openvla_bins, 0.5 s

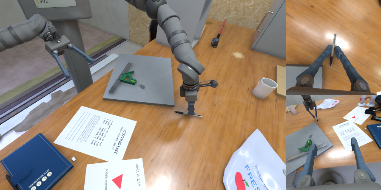R -288 -124 677, 68 73 9, -55 59 -60, 124. L 238 77 723, 23 70 67, -19 71 -68, 11. Camera 600, 5 -69 -73

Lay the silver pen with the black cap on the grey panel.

128 128 128 128 128 128 255 127 136 137 127 127 128 23
